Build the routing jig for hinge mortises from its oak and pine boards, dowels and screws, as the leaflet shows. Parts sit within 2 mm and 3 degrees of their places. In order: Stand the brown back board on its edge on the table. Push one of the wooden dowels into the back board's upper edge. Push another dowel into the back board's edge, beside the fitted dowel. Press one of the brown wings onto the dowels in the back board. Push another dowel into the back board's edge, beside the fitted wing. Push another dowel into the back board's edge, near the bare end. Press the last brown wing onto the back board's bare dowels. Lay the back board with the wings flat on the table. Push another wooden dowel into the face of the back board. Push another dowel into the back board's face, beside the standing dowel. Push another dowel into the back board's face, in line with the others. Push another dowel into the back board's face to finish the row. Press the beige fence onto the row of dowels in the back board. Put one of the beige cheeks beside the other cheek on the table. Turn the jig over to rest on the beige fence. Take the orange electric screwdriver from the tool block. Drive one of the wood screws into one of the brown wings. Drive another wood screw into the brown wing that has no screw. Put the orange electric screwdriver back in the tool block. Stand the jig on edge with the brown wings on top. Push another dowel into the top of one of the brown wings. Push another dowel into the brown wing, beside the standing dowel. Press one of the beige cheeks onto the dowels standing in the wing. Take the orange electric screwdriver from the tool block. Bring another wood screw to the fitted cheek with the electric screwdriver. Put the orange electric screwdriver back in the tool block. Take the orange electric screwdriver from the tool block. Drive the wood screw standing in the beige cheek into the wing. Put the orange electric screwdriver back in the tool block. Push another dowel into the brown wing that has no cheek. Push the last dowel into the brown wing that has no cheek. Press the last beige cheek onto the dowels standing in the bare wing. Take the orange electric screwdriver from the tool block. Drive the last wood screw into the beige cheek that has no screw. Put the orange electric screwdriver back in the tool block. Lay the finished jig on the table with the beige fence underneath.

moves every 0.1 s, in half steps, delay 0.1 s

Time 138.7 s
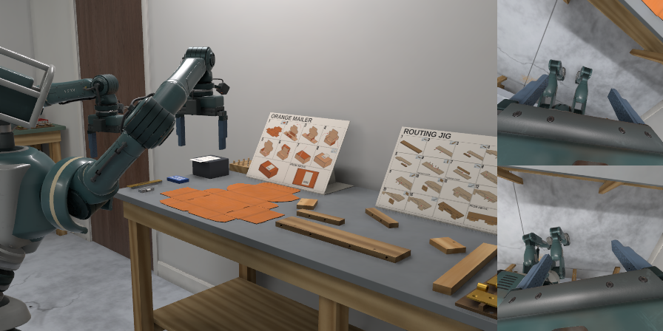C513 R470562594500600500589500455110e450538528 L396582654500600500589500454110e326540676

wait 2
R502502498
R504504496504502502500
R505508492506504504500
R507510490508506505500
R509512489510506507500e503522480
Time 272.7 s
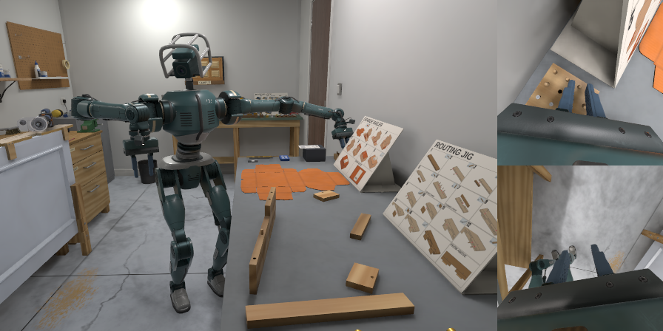C515 R407582520500600500412500452040e343525558 L635601676516587453405500467020e553539708

L499530498
L500518500
hold
hold
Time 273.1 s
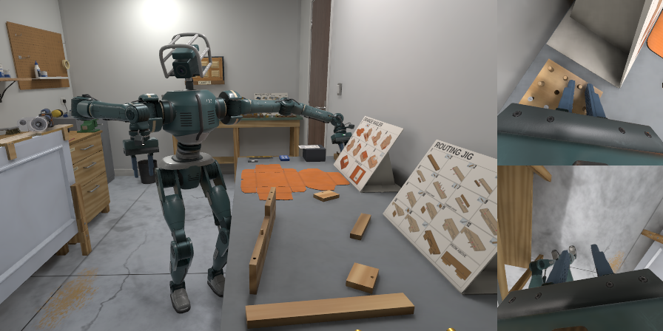C515 R407582520500600500412500452040e343525558 L635608676516587453405500467020e553540707

L500500500500500500480
hold
hold
hold
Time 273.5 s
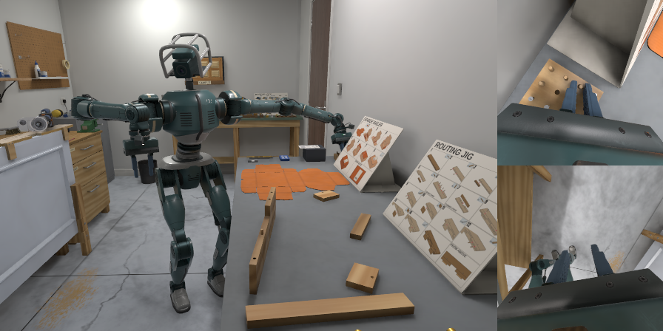C515 R407582520500600500412500452040e343525558 L635607676517587453405500467013e553540707

hold
hold
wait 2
L499474498
L499446498
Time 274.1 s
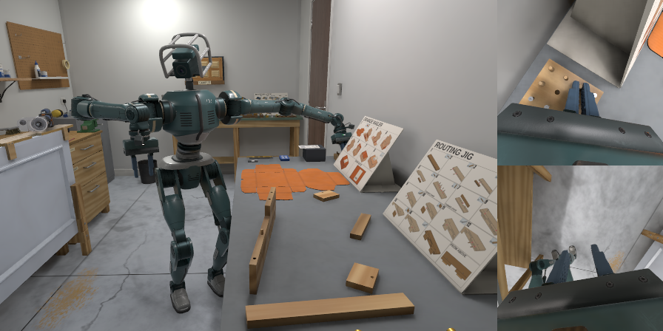C515 R407582520500600500412500452040e343525558 L635607676517587453405500467006e553540707

L500420500
L500406500
L498400501
L498398501
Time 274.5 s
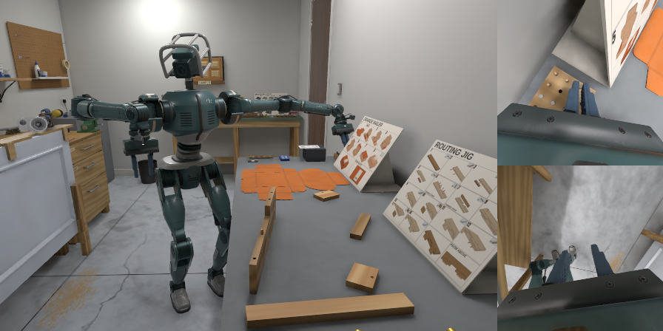C515 R407582520500600500412500452040e343525558 L635592676517587453405501467006e551537712

L500396500
L500398500
L500404500
L499416498
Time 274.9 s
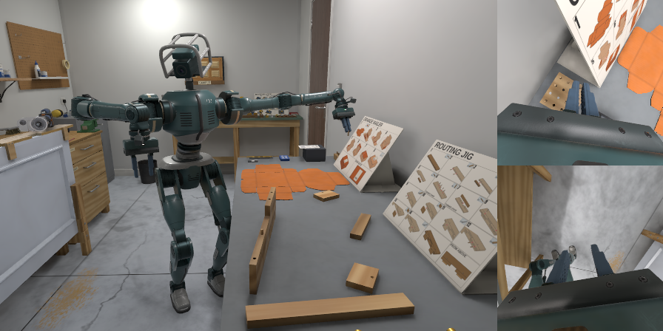C515 R407582520500600500412500452040e343525558 L635573676517587453406500467006e552533711

L499432498
L499448498
L502472499
hold
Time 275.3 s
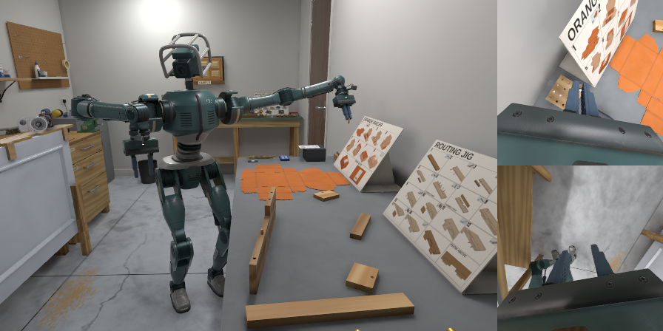C515 R407582520500600500412500452040e343525558 L634555676517587453406500467006e553527706

hold
hold
hold
B502498501
B506495502
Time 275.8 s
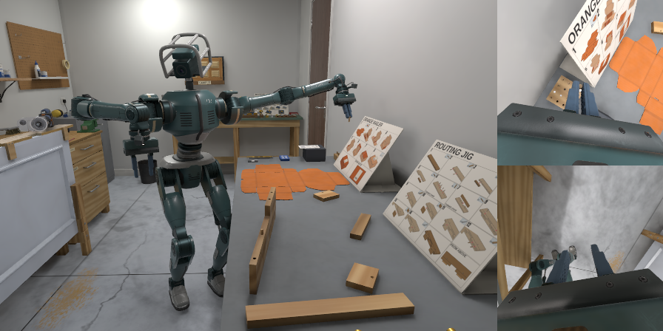C515 R407582520500600500412500452040e343525558 L635554676517587453406500467006e553526704

L499500498 B510492504
B514488506
B518485508
B522482510
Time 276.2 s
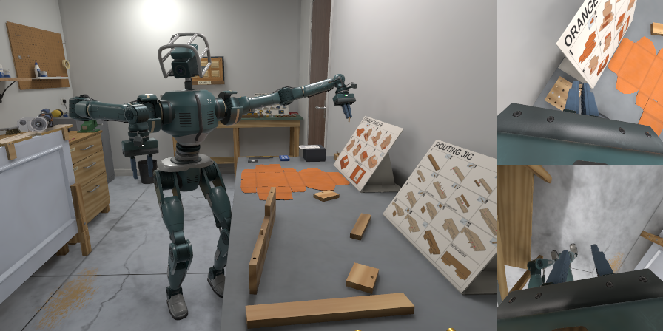C515 R408582515500600500413500451040e343525553 L634554673517587453406500466006e552526701

B526479511
B530476513
B533473514
B536471516
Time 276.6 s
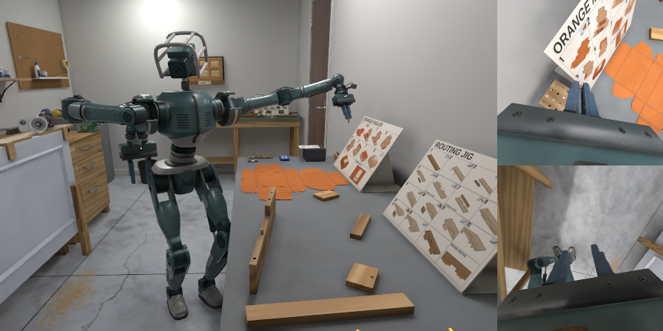C515 R410582501500600500415500448040e345525537 L631554667519587454407500463006e548526692

B538469517
B541466518
B543465518
B545463519
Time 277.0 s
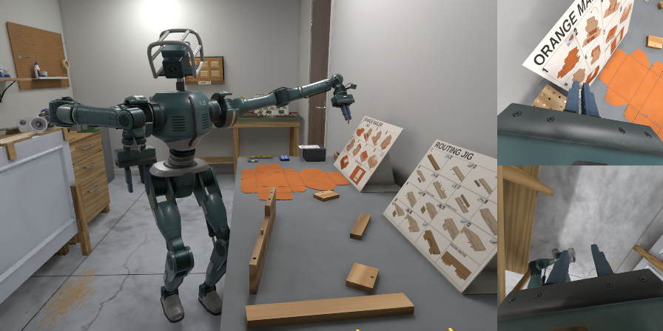C515 R415582480500600500417500444040e348525513 L628554656521587455409500459006e544526678

B546463520
B547462521
B549461521
B549460521
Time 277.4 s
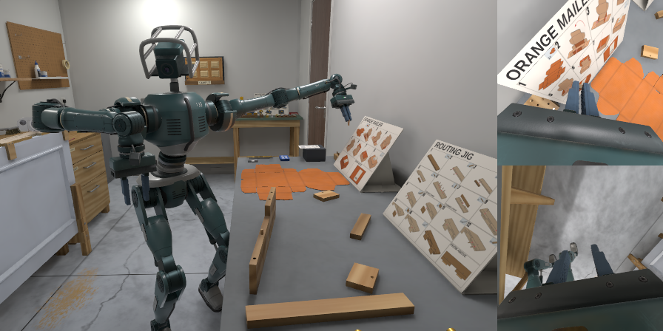C515 R422582455500600500421500439040e353525484 L624554644524587456412500453006e539526660

B550460521
B548461521
B548461521
B546462520
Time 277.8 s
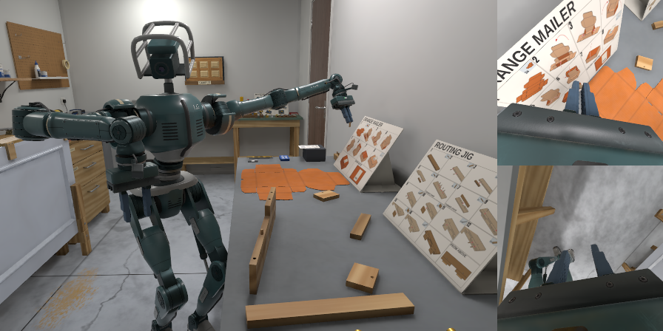C515 R432582429500600500425500434040e361525453 L621554629526587458415500448006e536526640

B545464519
B543465519
B542467518
B539468517
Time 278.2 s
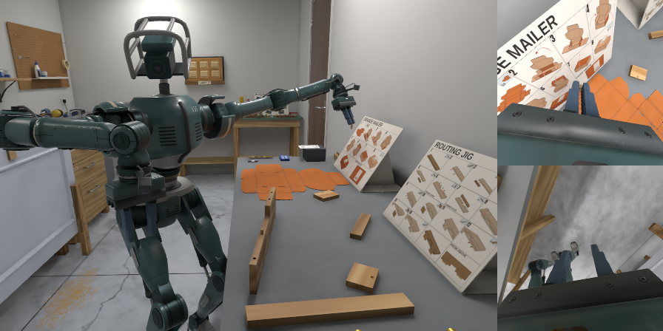C515 R442582405500600500428500430040e370525425 L620554617529587459418500443006e533526623

B536471515
B533473515
B530476513
B526478511
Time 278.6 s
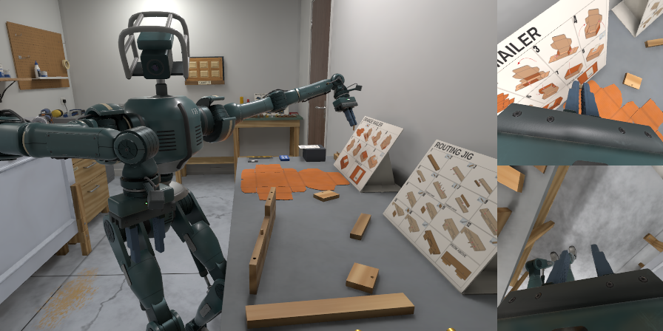C515 R451582386500600500432500427040e378525403 L619554606531587461420501439006e532526608

B522481510
B519484508
B515488507
B511491505
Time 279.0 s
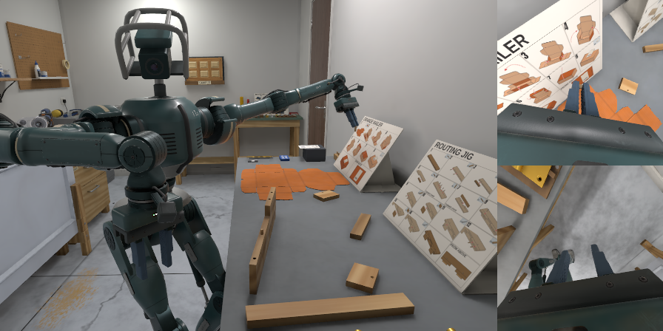C515 R457582375500600500434500425040e384525389 L618554599532587462422501437006e532526599

B506495503
hold
hold
L499500498500502500500
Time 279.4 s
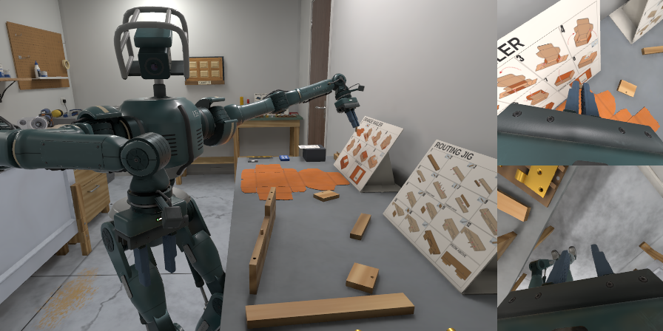C515 R459582371500600500435500424040e386525385 L618554597532587462423500436006e532526596

L496496485503510495500
L493494470508522491500
L489490452513534484500
L485488435516546479500
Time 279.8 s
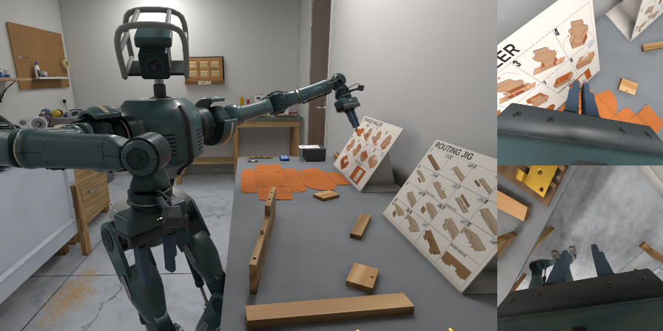C515 R459582371500600500435500424040e386525385 L618554595532587462420503440006e530528598

L481484417521558475500
L478480404523568471500
L476478395526574468500
L474478394526576468500
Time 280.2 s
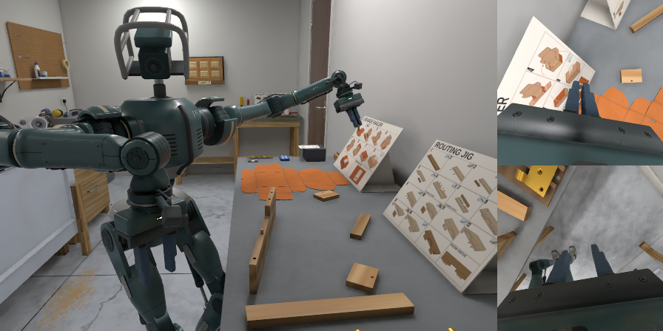C515 R459582371500600500435500424040e386525385 L614550577532587462405527482006e527531602

L475478391527576467500
L472482388528578464500
L465488392526578466500
L457494395526578466500
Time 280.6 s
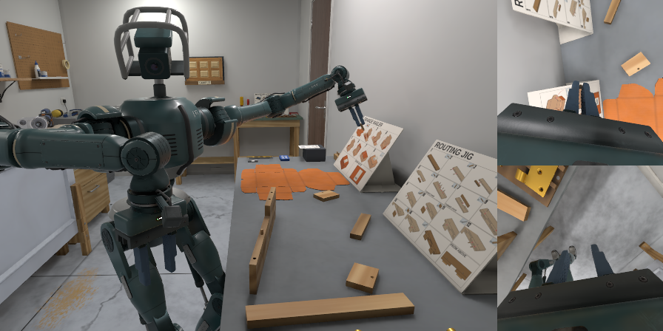C515 R459582371500600500435500424040e386525385 L609546554532587462421546540006e528530601

L447502398526578466500
L439512405527578467500e500494497
L433518410526578466500e502490496
L432520411526578466500
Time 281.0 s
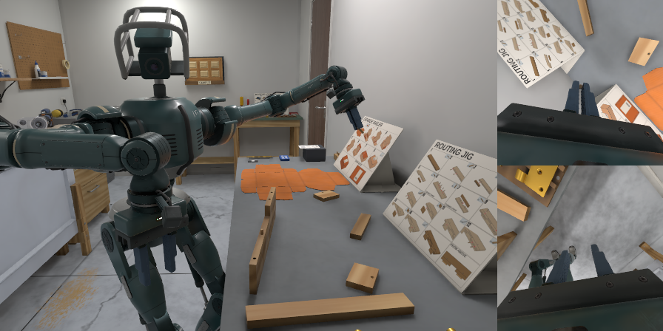C515 R459582371500600500435500424040e386525385 L598547533531587461470547583006e529529599

L430522412526578466500
L429524411526578466500
L430522412526578466500
L430522410526578466500
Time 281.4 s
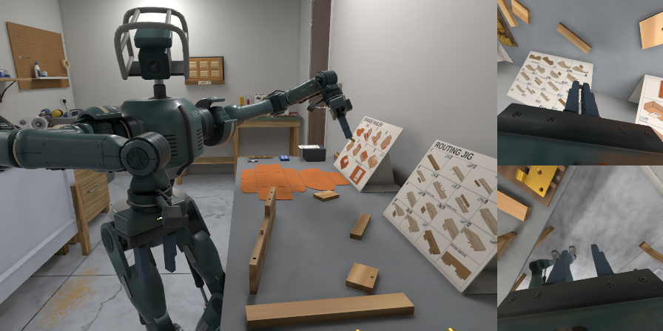C515 R459582371500600500435500424040e386526385 L584551514531587461531530590006e531527597

L432522411526578466500
L429522411526578466500
L429522411528578464500e525466443
L429522411526578466500e525462436
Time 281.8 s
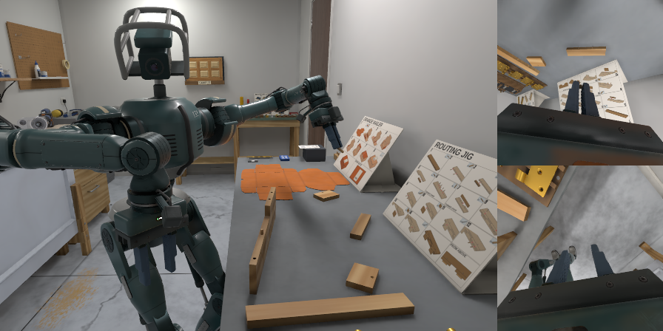C515 R459582371500600500435500424040e386526385 L569556495530587461580500560006e536523588

L430522412525578464500e522464430
L431522414525578464500e520468421
L432522411526578466500e518470412
L432522411526578466500e513472403
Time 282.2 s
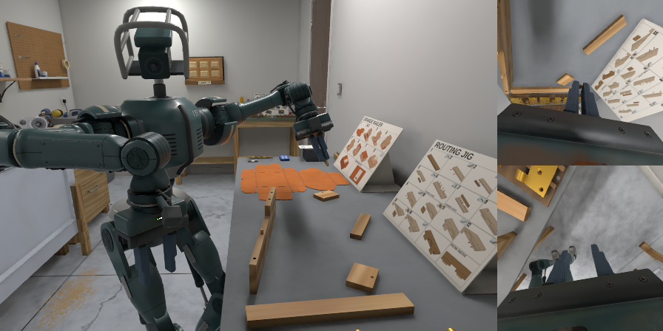C515 R459582371500600500435500424040e386525385 L556560479530587460595472512006e541515573

L429522411525578464500e507474398
L430522412523578465500e500476396
L430522412525578464500e492478393
L430522412525578464500e485482391
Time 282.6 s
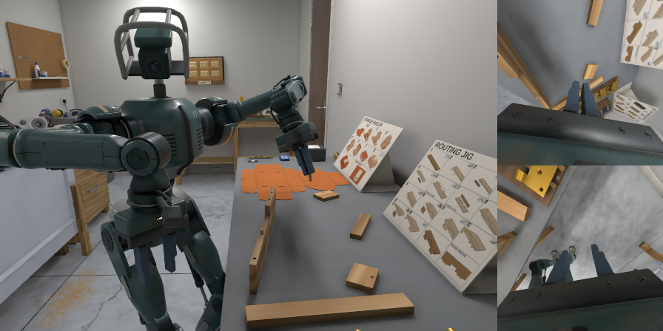C515 R459582371500600500435500424040e386525385 L540565457529587460570452447006e543509552

L429522411525578464500
L429520411525580464500
L429522411525578464500
L432522411523578465500
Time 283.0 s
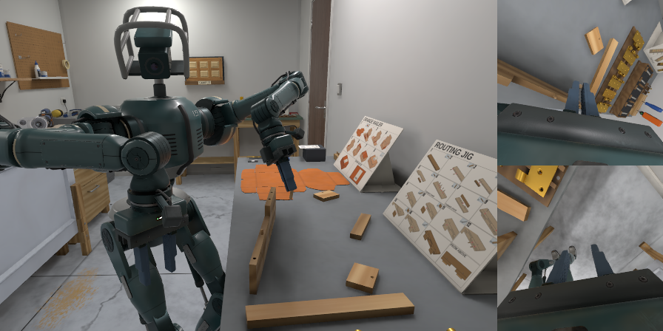C515 R459582371500600500435500424040e386525385 L525570438529587460515454412006e538507528

L430522412525578464500
L431522414525578464500e442506408
L438526422522572467500
L448532434517564470500
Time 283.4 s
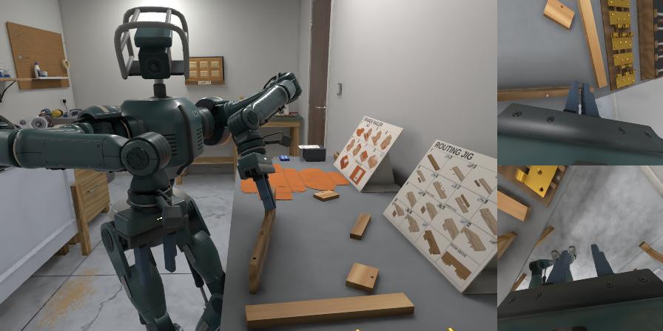C515 R459582371500600500435500424040e386525385 L511575420528587460455475414006e528508507

L466542456515554474500
L482546476512542480500
L491544489508528488500
L499534496505516493500
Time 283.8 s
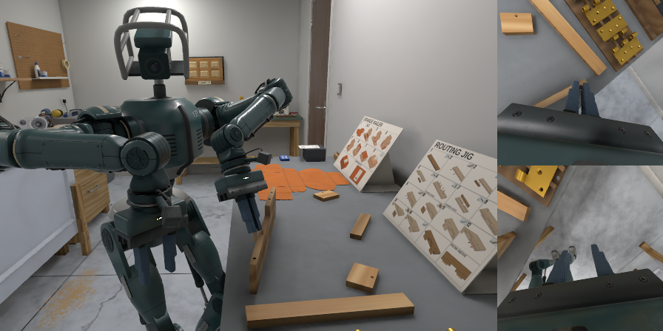C515 R459582371500600500435500424040e386525385 L502583409528587459422496438006e520513496

L500522500
hold
L500500500500500500500
hold
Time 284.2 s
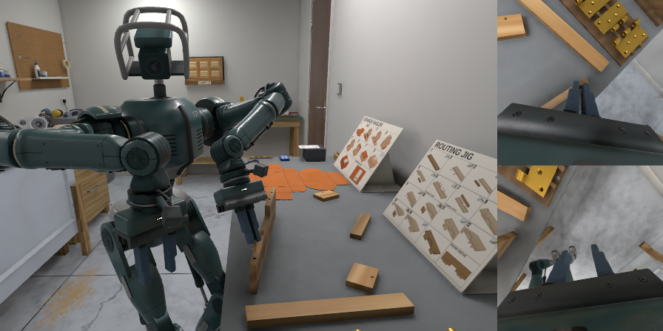C515 R459582371500600500435500424040e386525385 L502588409528587459417500444006e520515494

hold
L498510501
L497518503
L497520500
L499514498
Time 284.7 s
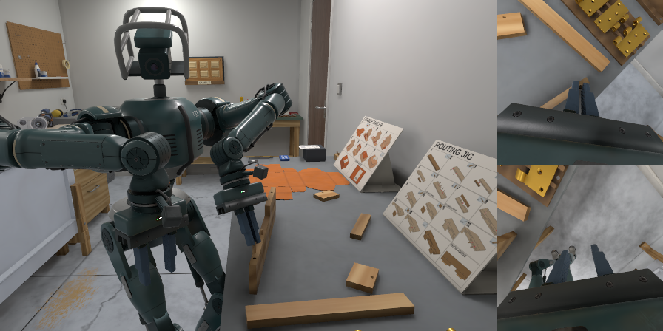C515 R459582371500600500435500424040e386525385 L502590409528587459417500444006e520516494

L502510499
L503508497
L503508497
L502508499
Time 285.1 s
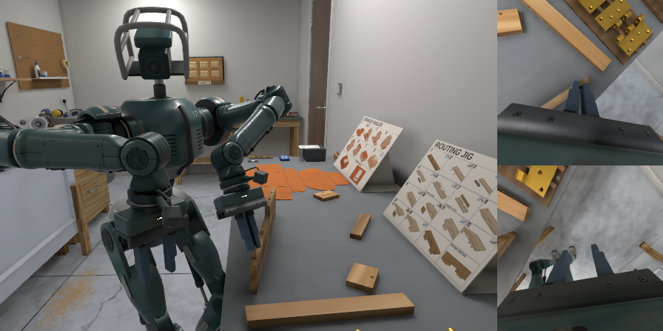C515 R459582371500600500435500424040e386525385 L502592409528587459417500444006e520518493

L502508499
L500508500
hold
hold
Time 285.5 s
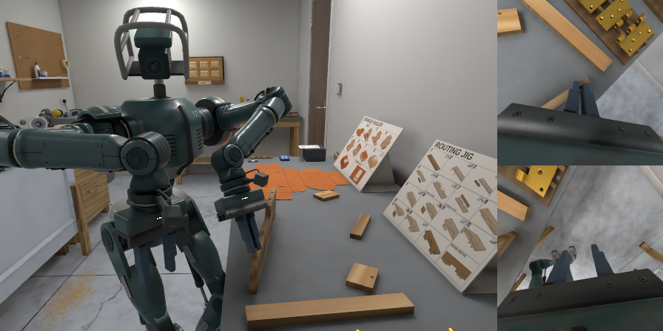C515 R459582371500600500435500424040e386525385 L502593408528587459417500444006e520518493

hold
L500506500500500500514
hold
hold
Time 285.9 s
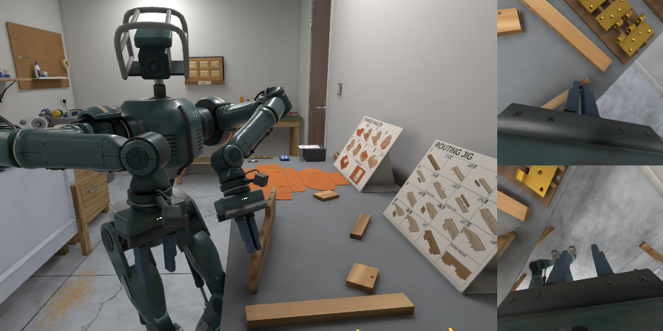C515 R459582371500600500435500424040e386525385 L502593408528587459417500444007e520518493

hold
L499496498
L500486500
L503476500503500500500
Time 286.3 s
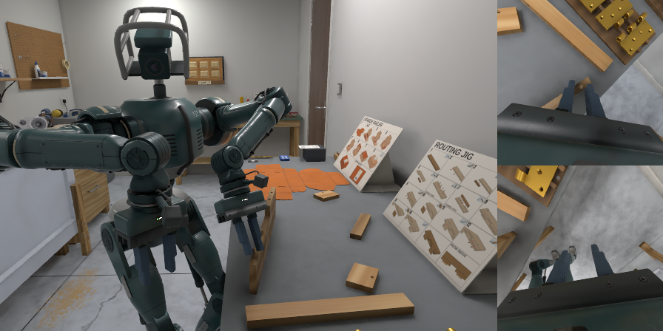C515 R459582371500600500435500424040e386525385 L502594409528587459417500444020e520519493

L508480504512500508500
L511490507523500515500
L515498508528500518500
L513500510527500520500
